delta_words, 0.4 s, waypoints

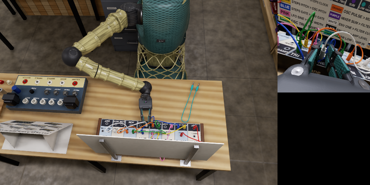R -46 1239 450, 1 1 -100, -100 0 -1, 20. Base. Camera 2160, -6 88 46, 100 7 0

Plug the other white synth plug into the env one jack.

R left 1 up 16 away 55 tipaway 0 close 1 B500500500
